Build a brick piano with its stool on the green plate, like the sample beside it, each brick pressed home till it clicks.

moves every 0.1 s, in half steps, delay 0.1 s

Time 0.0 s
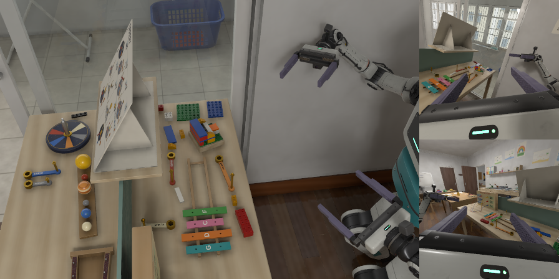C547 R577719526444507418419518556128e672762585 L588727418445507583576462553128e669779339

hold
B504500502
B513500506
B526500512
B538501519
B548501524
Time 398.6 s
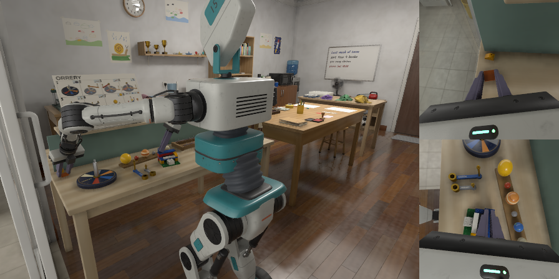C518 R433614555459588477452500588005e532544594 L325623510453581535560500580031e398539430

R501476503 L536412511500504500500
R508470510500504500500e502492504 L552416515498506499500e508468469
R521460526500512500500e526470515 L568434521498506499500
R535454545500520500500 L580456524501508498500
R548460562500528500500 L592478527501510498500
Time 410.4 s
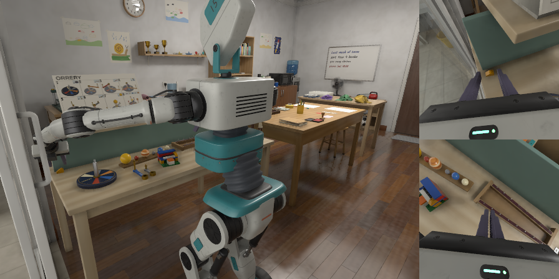C518 R477599608456588516533500594005e582533600 L317615515466570563588500547048e398544431

hold
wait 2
L496510507
L493520514
L489530524
L485534526
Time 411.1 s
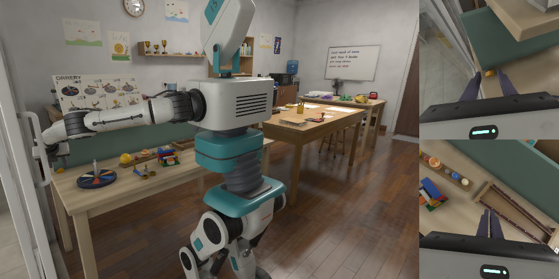C518 R477599608456588516533500594005e582533600 L315619518466569563588500547048e398547436

L487538523
L490538515500498500500
L495530508
L499520502
L500510500
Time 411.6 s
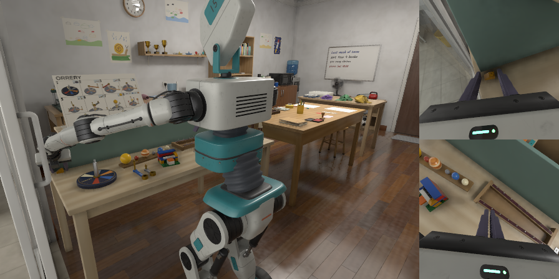C518 R477599608456588516533500594005e582533600 L314627521466570563588500547048e399554446

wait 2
L500504500500500500460
L500504500500500500460
L498504499498500499460
hold
L500504500500500500469
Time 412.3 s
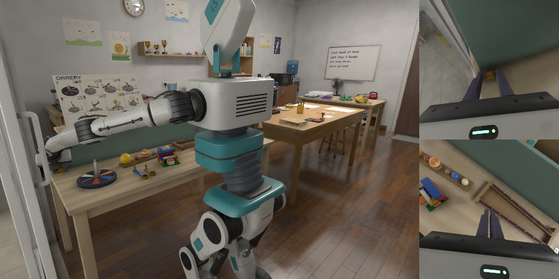C518 R477599608456588516533500594005e582533600 L313627521466569563588500548031e399554446

hold
hold
hold
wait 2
L504492498
L504480493
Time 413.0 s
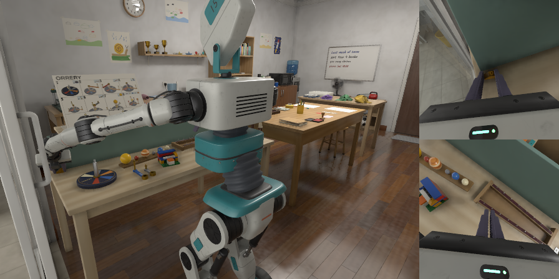C518 R477599608456588516533500594005e582533600 L314627521466569563588500548031e399554445

L508456481
L516444472
L516450472
L513466480
L508484488
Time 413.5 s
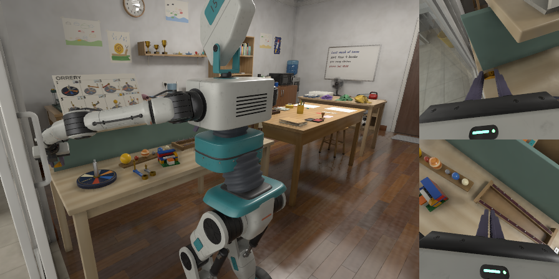C518 R477599608456588516533500594005e582533600 L317615515465569563588500548031e398545432

hold
hold
hold
L512500515500488500500
L523498527498476499500e496458499
L526494529500474500500e493446507
